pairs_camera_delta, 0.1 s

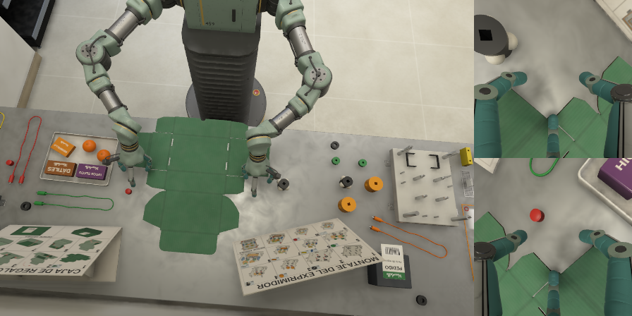R -400 61 1142, -14 68 72, -11 -73 67, 85, tips 0 -50 147, 44 25 147, -43 26 147. L 78 100 1140, 3 69 72, -23 71 -67, 88, tips 0 51 147, 44 -25 147, -48 -27 147. Base. Camera 1149, 2 -30 -95

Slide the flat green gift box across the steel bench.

R: position x=+30 y=-24 z=+10 rotation rx=+0.2 ry=-0.2 rz=+0.0 grip=+5 thumb thumb_x=+0 thumb_y=+0 thumb_z=+0 index index_x=+0 index_y=+1 index_z=+0 middle middle_x=-6 middle_y=+4 middle_z=+0 | L: position x=+31 y=-24 z=+11 rotation rx=+0.2 ry=+0.5 rz=-0.1 grip=+2 thumb thumb_x=+0 thumb_y=-1 thumb_z=+0 index index_x=+1 index_y=+0 index_z=+0 middle middle_x=+0 middle_y=-4 middle_z=+0 | base forward=+0 left=+0 turn_left=+0.0
